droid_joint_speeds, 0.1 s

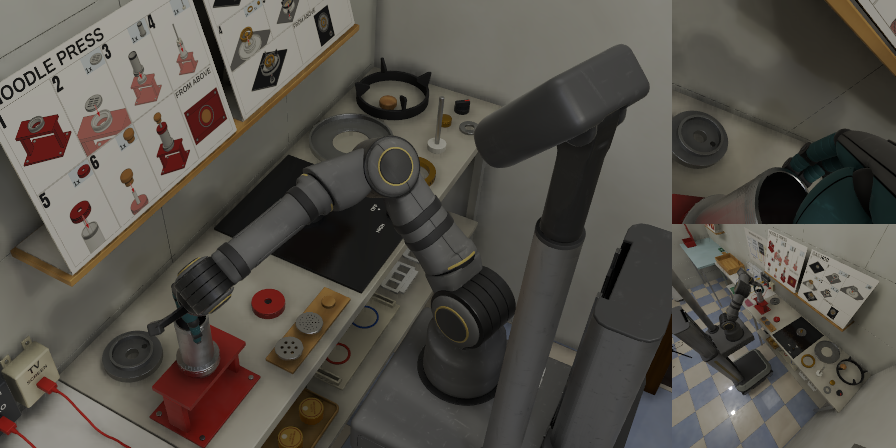R joints -164 -39 -103 100 -75 87 112, 452 213 208, 0 0 -100, 81 -59 0, 49, tips 13 6 105, 18 68 105, 3 67 106. Torso joints 536. Base. Camera -151 801 1186, 36 -63 -69, -87 -49 0

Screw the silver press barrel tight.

[0.55, 0.09, 0.39, 0.43, -0.18, -0.58, -0.67, 0.41, -0.005, -0.041, 0.000, 0.004, 0.036, 0.000, -0.001, 0.025, 0.005, 0.000, 0.000, 0.000, 0.00]
